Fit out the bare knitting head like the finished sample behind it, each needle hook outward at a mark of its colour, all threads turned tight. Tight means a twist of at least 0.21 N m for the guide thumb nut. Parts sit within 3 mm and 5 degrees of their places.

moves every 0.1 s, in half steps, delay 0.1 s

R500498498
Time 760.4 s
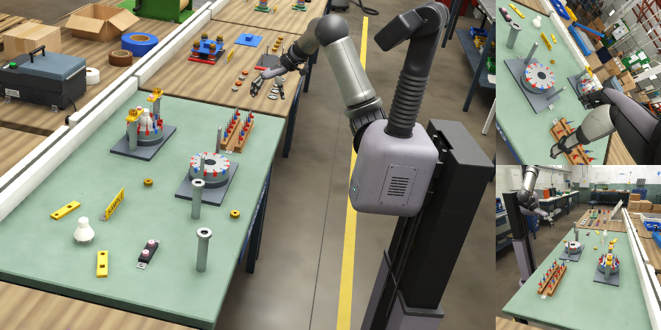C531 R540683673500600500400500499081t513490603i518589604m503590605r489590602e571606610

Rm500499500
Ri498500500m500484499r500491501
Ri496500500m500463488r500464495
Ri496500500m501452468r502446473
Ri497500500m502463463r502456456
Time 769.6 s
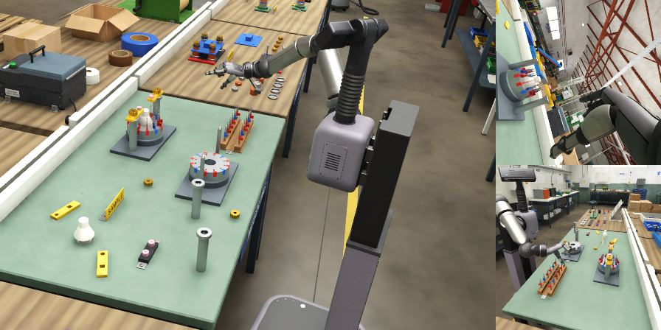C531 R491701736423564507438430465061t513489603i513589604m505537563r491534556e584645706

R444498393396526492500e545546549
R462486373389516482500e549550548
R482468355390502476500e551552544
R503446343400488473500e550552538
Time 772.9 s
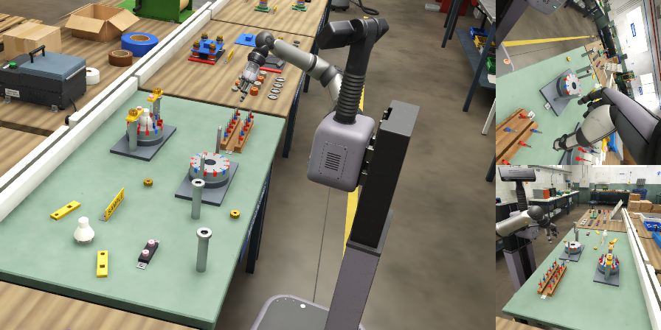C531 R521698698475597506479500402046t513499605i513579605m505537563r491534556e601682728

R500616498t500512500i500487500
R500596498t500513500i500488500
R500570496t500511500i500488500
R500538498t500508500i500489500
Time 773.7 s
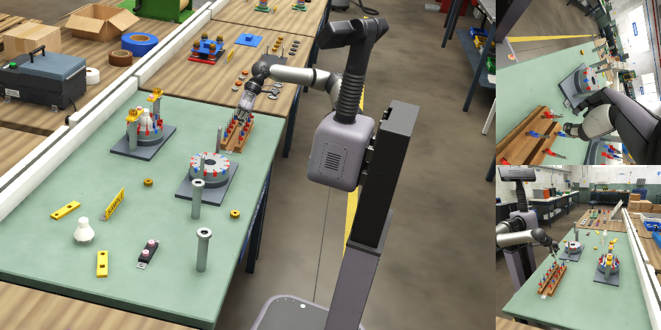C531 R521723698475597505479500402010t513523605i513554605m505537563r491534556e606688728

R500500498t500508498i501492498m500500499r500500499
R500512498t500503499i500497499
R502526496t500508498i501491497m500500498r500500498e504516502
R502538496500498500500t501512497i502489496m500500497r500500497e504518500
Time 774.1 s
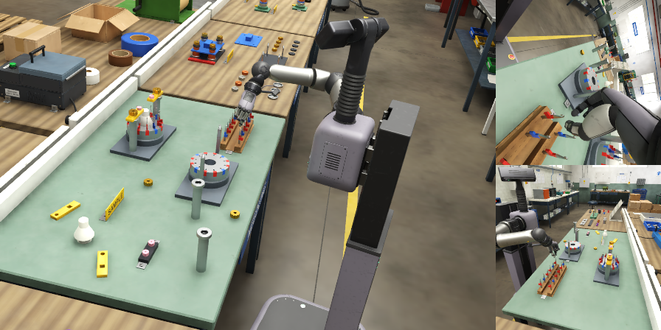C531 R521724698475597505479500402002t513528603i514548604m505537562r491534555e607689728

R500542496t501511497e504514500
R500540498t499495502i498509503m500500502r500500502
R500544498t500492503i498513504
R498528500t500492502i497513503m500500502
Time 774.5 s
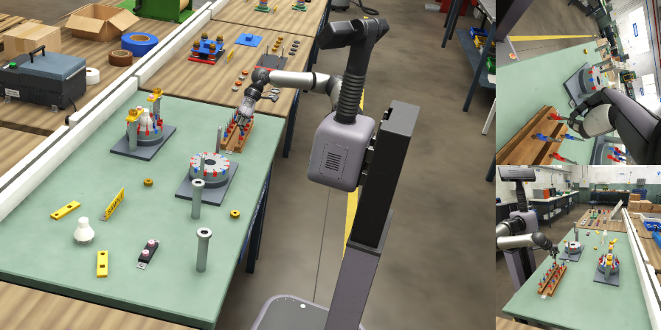C531 R521729698474596505480500402000t512533602i515543603m505537559r491534552e607691728

Rt500496501i499505501m500500501
Rt500499500i500499500
Rt500501500
hold
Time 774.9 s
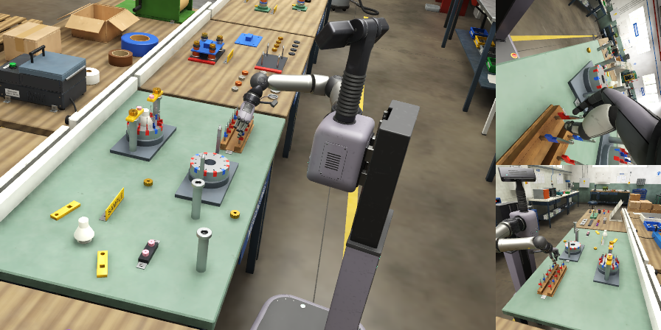C531 R521734698475597505480500402007t512525605i513554606m505537562r491534556e607692728

Rt500505500i501494500
Rt500506500i501494500
Ri501493500
R500500498t500505500i501493499
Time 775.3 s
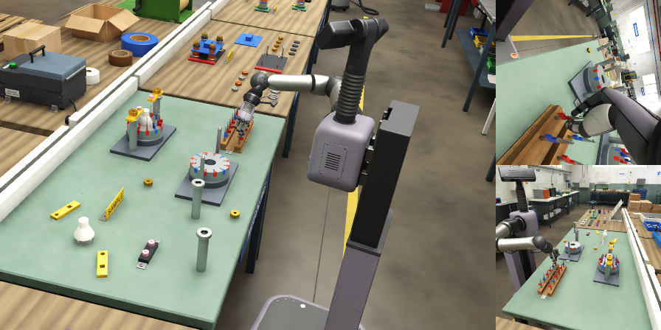C531 R521734698475597505480500402001t512529605i513549606m505537562r491534556e607692728

R500498498t500505500
R500484498t500502499i500497499
R498470498m500500499r500500499
R499458492500502500500i500497499
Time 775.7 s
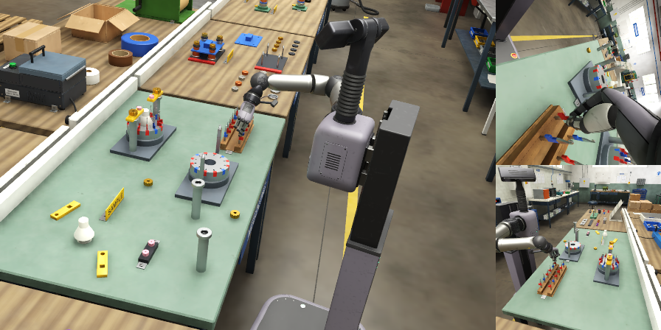C531 R521734698475597505480500402000t512532605i514545606m505537562r491534556e607692728

R496454481
R491454453500502500500m500500499
R484456424498502500500
R479462401
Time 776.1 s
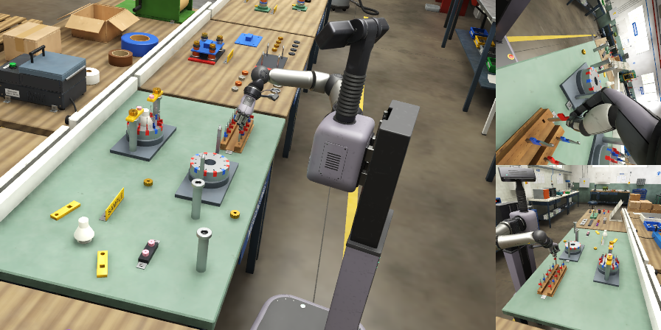C531 R521726695475597505479500402000t512531604i514544606m505537561r491534555e606690728

R476466391498502500500
R477470385498504502500
R479470385e431486488
R479472385
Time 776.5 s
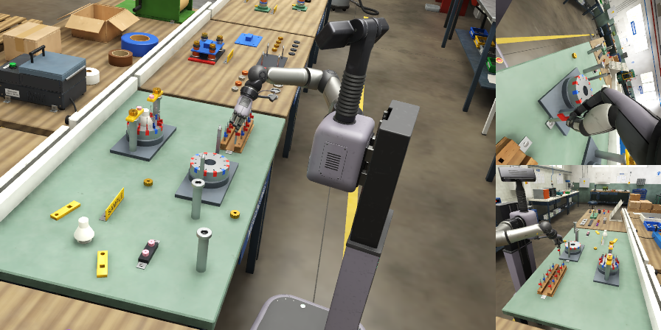C531 R517720676475597505477499403000t512531604i514544606m505537561r491534555e596686727

R477472385498502500500
R477472385498504500500
R479476385e415470464
R480484391498504502500e422472461
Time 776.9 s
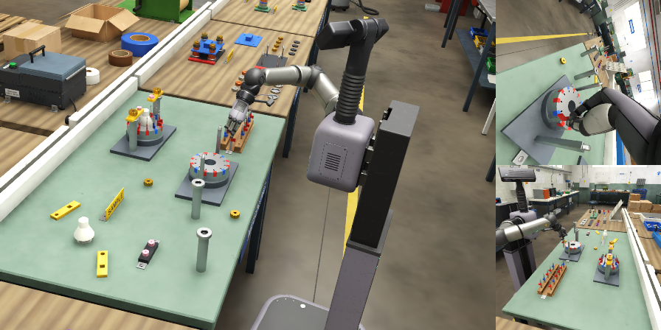C531 R512715655475597504475498403000t512531604i514544606m505537561r491534555e582682724

R483494403e432478462
R487510436e455494475
R494522467
R499520490
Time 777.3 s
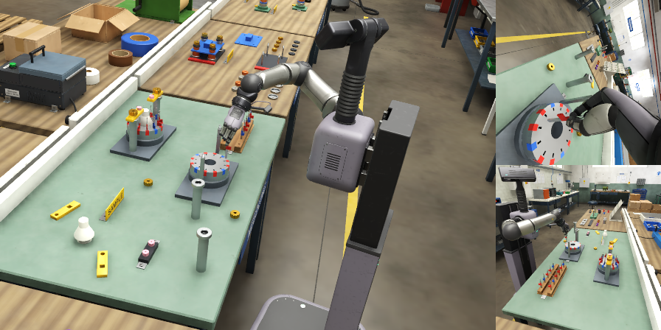C531 R509713638475597504474497404000t512531604i514544606m505537561r491534555e569678717

R502512498
hold
R500500498500502500500
hold
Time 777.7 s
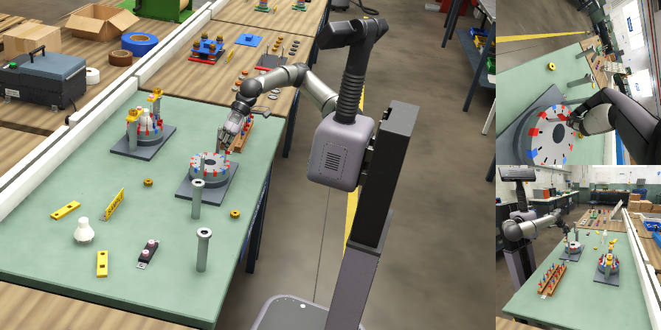C531 R509716637475597504474497404000t512531604i514544606m505537561r491534555e569679717

hold
hold
R500498498496502500500
R500500500494506497500
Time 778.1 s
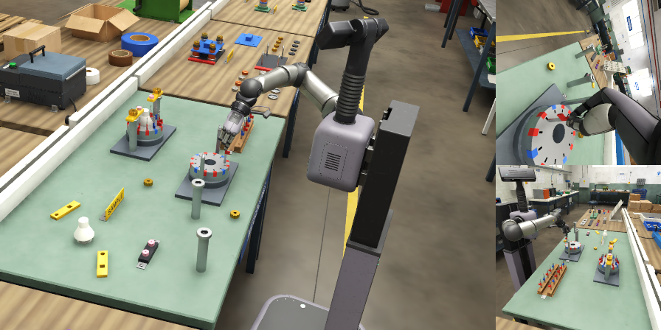C531 R509716637475597504473497404000t512531604i514544606m505537561r491534555e569679717

R500500500492508497500
R500500500492508497500
R498502498494506497500
R500506498
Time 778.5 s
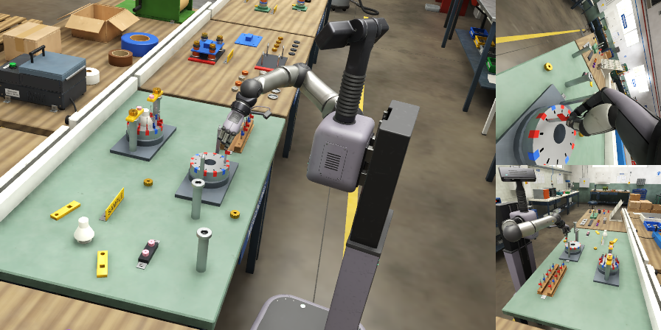C531 R509716637476597501469494405000t512531604i514544606m505537561r491534555e570680718

R500510498
R500514498
R500522498
R500530496
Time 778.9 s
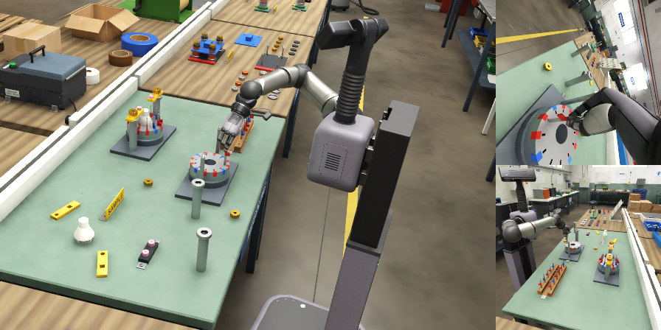C531 R509718637477597500467492406000t512531604i514544606m505537561r491534555e570680718

R500534496
R500534498
R500524498
R500514498
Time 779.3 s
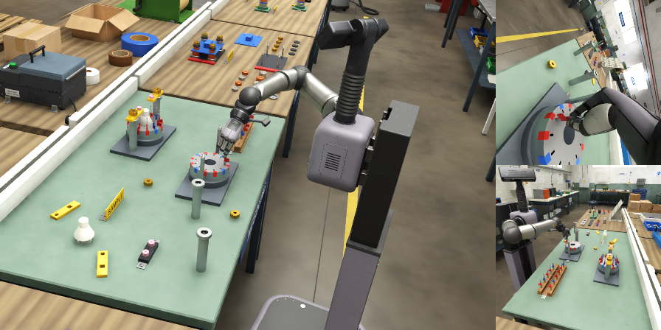C531 R509723637477597500467492406000t512531604i514544606m505537561r491534555e570682718

R502506500
R502502502
hold
Rt501502500r500500499
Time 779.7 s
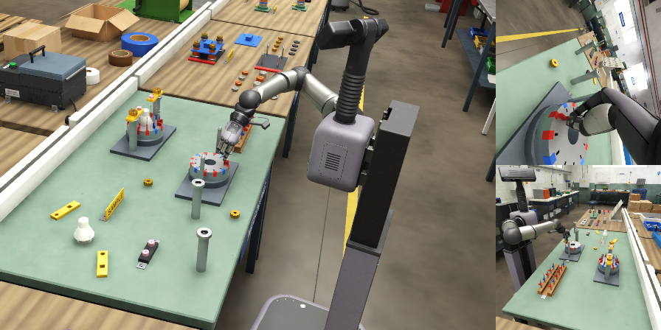C531 R509726637477597500468492406000t512532604i514545606m505537561r491534555e570683718

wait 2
Rt500501500i500498500
R500500498t500499500i500499500r500500501
R500500496t500498500i500501500
R499498494t500496500i500503500
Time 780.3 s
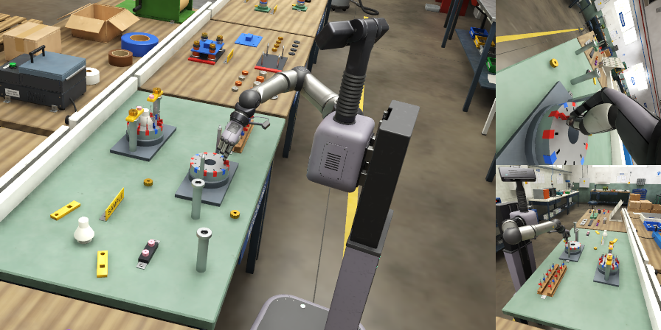C531 R509726637477597500467492406000t512532605i513546606m505537561r491534554e570683718

R498480496t500496500i500504500
R500458500t500495500i498511500e502492500
R507438513502498502500t500497500i498510500m500500501
R512432534502496502500i499505499
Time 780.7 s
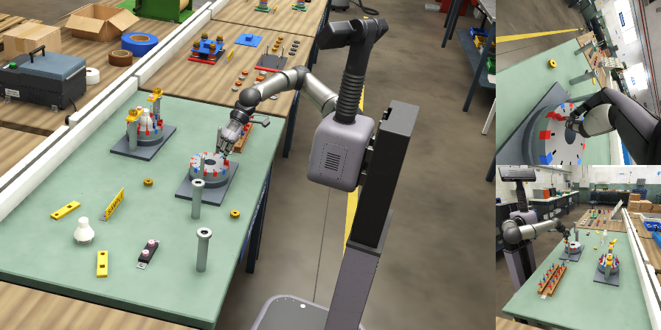C531 R509723637477597500467492406002t512528605i513548607m505537561r491534555e570682718

R521450567504494500500i500500499r500500501
R529478598504494500500
R531504616504494500500e591528536
R529516622504494500500e589534530
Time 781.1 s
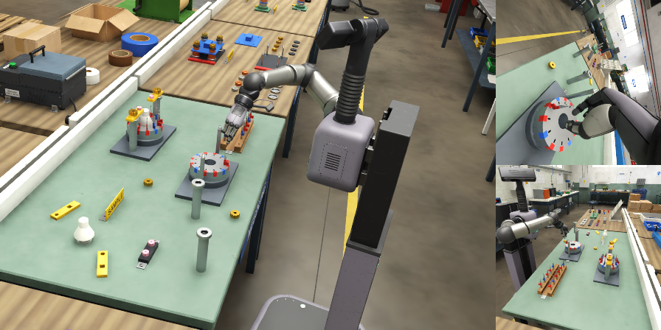C531 R512714648476597501470494405005t512527605i513552606m505537562r491534555e579681722

R516522623506494499500
R502522623506494501500
R486522623506494501500
R476524622506494501500
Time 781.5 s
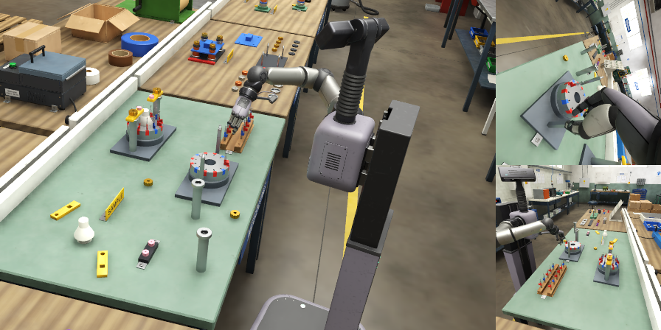C531 R515717671475597502474496404005t512527605i513552606m505537562r491534556e594686727

R468526621504494500500
R465532613504494500500
R472544585504496500500
R482554552506496501500e486522500
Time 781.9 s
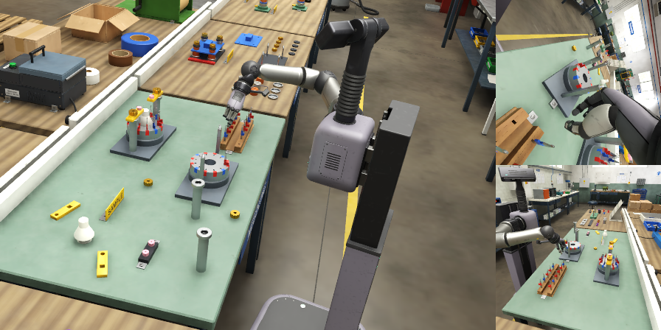C531 R510722694475597503478498403005t512527605i513552606m505537562r491534556e595688727

R491558523
R497552506
R500534500
hold
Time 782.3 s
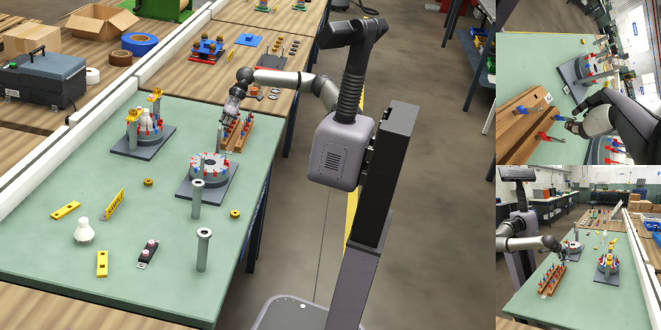C531 R508732701475597505480500402005t512527605i513552606m505537562r491534556e594692727

hold
hold
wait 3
R500496498
hold
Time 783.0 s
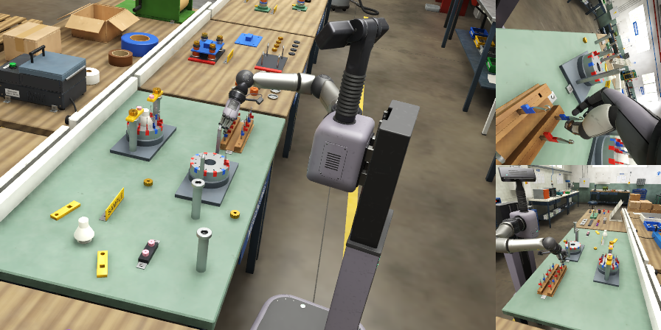C531 R508734701475597505480500402005t512527605i513552606m505537562r491534556e594692727

hold
hold
Rt500505500i500495500
Ri501494500
Rt500505500i501494500
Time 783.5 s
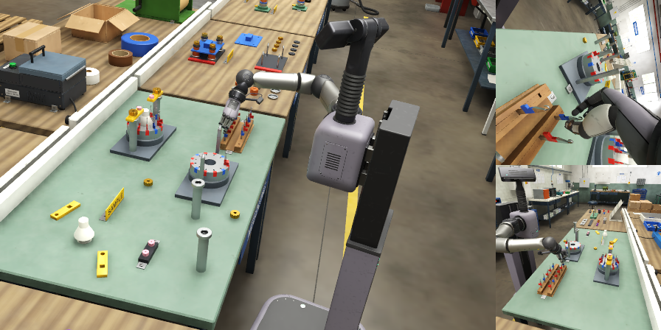C531 R508734701475597505480500402003t512528605i513550606m505537562r491534556e594692727

Rt500505500i501494500
R500496496t500505500i501495500
R500484496t500503500i500497500
R500466496t500501499r500500499
